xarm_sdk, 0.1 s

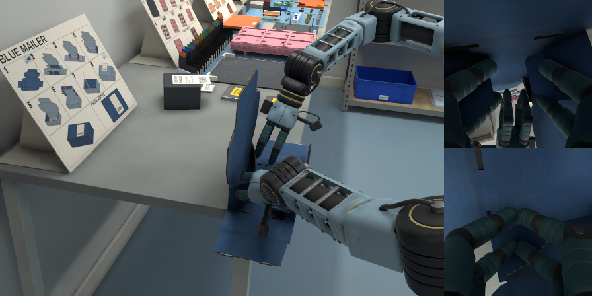R 516 -99 43, 27 28 -92, 0 96 29, 0, tips 19 -7 130, 19 6 129, -19 4 128, -19 -8 132. L 498 54 37, 26 -74 -62, 96 15 23, 38, tips 19 27 131, 19 -28 131, -19 -25 131, -19 28 131. Base. Camera 400 903 592, 19 -86 -47, -97 -24 4
right.set_servo_cartesian([515.5, -98.8, 43.3, 162.3, 15.1, 175.4])
right.set_gripper_position(0)
right.move_thumb(19.2, -7.1, 130.4)
right.move_index(18.6, 6.4, 129.3)
right.move_middle(-18.6, 3.8, 127.6)
right.move_ring(-18.6, -8.4, 132.1)
left.set_servo_cartesian([497.6, 53.5, 36.8, 159.6, 48.5, 83.0])
left.set_gripper_position(293)
left.move_thumb(18.9, 27.0, 131.0)
left.move_index(18.6, -27.6, 130.8)
left.move_middle(-18.6, -24.7, 130.5)
left.move_ring(-18.6, 27.6, 131.1)
base.move(0.0, 0.0, 0.0)

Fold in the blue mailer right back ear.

right.set_servo_cartesian([513.5, -86.0, 42.8, 162.1, 14.9, 173.5])
right.move_thumb(19.1, -5.0, 129.6)
right.move_index(18.6, 4.9, 128.5)
right.move_middle(-18.6, 3.3, 127.6)
right.move_ring(-18.6, -3.2, 129.7)
left.set_servo_cartesian([497.2, 56.2, 31.4, 160.1, 48.5, 83.1])
left.set_gripper_position(434)
left.move_thumb(18.9, 31.6, 131.9)
left.move_index(18.6, -40.8, 131.7)
left.move_middle(-18.6, -26.7, 130.5)
left.move_ring(-18.6, 27.8, 131.1)
base.move(-0.1, 0.1, 0.0)
